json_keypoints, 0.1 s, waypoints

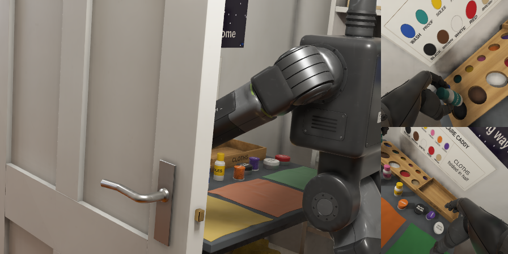R 373 -410 188, 0 0 -100, 100 0 0, 96, tips 15 -12 123, 21 106 124, 4 106 125, -13 107 122, -28 104 102. L 621 77 114, -4 1 -100, -98 21 4, 26, tips 15 -23 124, 25 -67 126, 6 -62 125, -10 -42 56, -22 -42 51. Base. Camera -520 1343 537, 57 -80 -20, -80 -59 8
{"right": {"points": [372.9, -410.2, 308.4, 314.8, -409.9, 188.5, 430.8, -410.0, 188.4], "thumb": [15.0, -12.0, 123.1], "index": [21.1, 105.6, 124.2], "middle": [4.0, 106.3, 125.3], "ring": [-12.5, 106.7, 121.6], "little": [-28.1, 104.4, 102.2]}, "left": {"points": [626.2, 76.2, 234.2, 598.7, 82.2, 115.2, 644.1, 72.6, 113.3], "thumb": [14.8, -23.2, 124.2], "index": [24.6, -67.3, 125.8], "middle": [6.5, -62.0, 124.8], "ring": [-10.0, -41.9, 56.2], "little": [-21.8, -41.7, 51.2]}, "base": [0.0, 0.0, 0.000]}

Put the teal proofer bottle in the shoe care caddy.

{"right": {"points": [372.1, -410.5, 308.6, 314.1, -410.3, 188.6, 430.1, -410.4, 188.6]}, "left": {"points": [689.4, 33.8, 228.7, 669.4, 38.6, 109.5, 700.4, 31.2, 108.2], "thumb": [17.3, -40.1, 120.2], "index": [22.8, -56.9, 123.1], "middle": [6.2, -55.1, 121.8], "ring": [-10.1, -42.1, 55.9], "little": [-21.4, -41.7, 51.2]}, "base": [0.1, 0.0, 0.000]}
